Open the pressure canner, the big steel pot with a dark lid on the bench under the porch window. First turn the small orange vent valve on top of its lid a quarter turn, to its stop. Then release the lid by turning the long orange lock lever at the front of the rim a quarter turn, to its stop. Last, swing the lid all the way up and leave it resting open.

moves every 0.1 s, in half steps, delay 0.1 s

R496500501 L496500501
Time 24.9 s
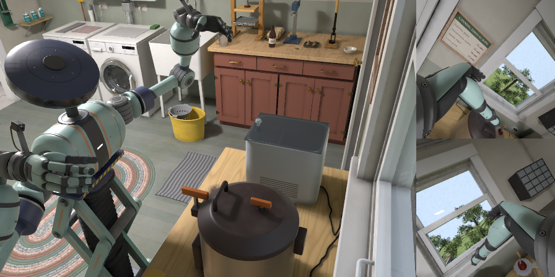C534 R430607393596521520526463411096t515488623i521606624m504606625r487607622e352673365 L494589545499522402400504502096t515512623i521394624m504394625r487393622e454657621

R508504509501502502500t500503501i500497501m500496500r500496500
R529514522502504506500t500507501i500493501m500493500r500493500
R549524530501504512500t500510501i500490501m500490500r500490500e557476498
R562532538503506515500t500511500i500490500m500489500r500490500e612488502
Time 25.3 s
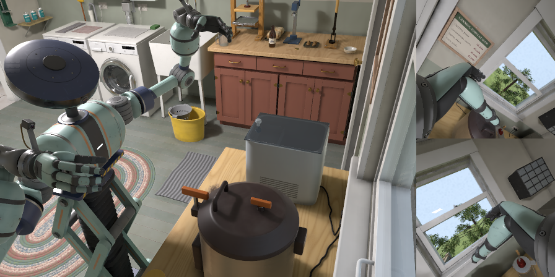C534 R435609396595525518526464410092t515493624i521600626m504601625r488601622e350670365 L494589545499522402400504502096t515512623i521394624m504394625r487393622e454657621

R574534547502506518500t500510500i500490500m500489500r500490500
R582536551503508519500t500510500i500490500m500489500r500490500
R580538552503508519500t500511500i500490500m500489500r500489500e620484526
R579538553502508521500t500511500i500489500m500489500r500489500e598478531
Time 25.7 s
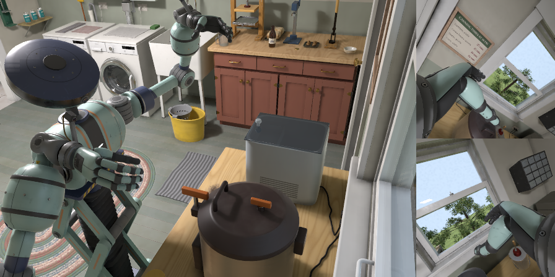C534 R453618406592537514526470408066t515506624i521587626m504587625r488588622e375665367 L494589545499522402400504502096t515512623i521394624m504394625r487393622e454657621

R576540550503510522500t500511500i500489500m500489500r500489500e578464530
R578542549503510522500t500502500i500499500m500499500r500494500e567458532
R581542547504510524500t501515498i500492499m500496499r500495500e562452536
R584544547505510526500t500499500i500497500m500497500r500498500e560450539
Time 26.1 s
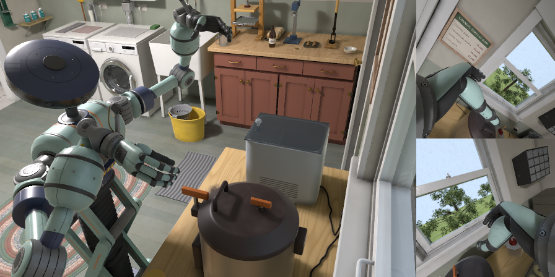C534 R471628416585552508523476406047t515516624i521578626m504578625r488576622e393655374 L494589545499522402400504502096t515512623i521394624m504394625r487393622e454657621

R581546547503510527500t500501500i500496500m500495500r500498500e560450547
R580548545503510527500t500505500i500496500m500498500e560452554
R579548543504512528500t501521496i500489498m500496499r500499500e560452561
R578550542506512530500t499500500i500501500m500499500e559448571
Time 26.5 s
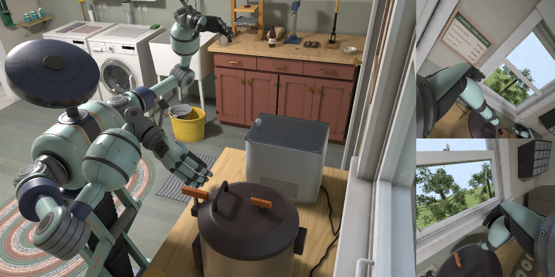C534 R492641427571570502518484403028t516527623i521569625m504573625r488574622e408639387 L494589545499522402400504502096t515512623i521394624m504394625r487393622e454657621

R577552540505512533500t499493501m500500501e558450579 L497498502
R574552535505514533500m500502501e563464588
R568550529505514533500m500501500e564480592
R563550526505514533500e566500595
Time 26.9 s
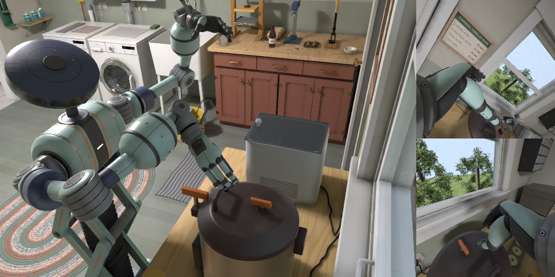C534 R506651434554584498512490401036t514521624i521573625m504573626r488574622e416630400 L494589546499522402400504502096t515512623i521394624m504394625r487393622e454657621

R552546521506512530500e563520590
R540542514507510524500e555530579
R530538509504506517500e541532562
R521534506
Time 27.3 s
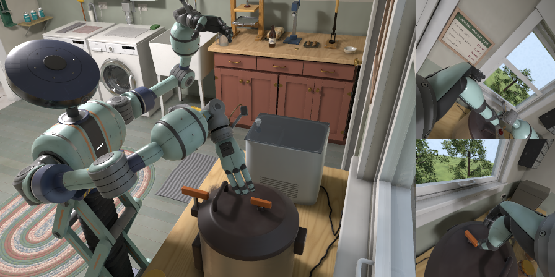C534 R517662437535593497504495400037t514521624i521573625m504573625r488574622e427630418 L494589546499522402400504502096t515512623i521394624m504394625r487393622e454657621

R511526502
R501512502
hold
hold
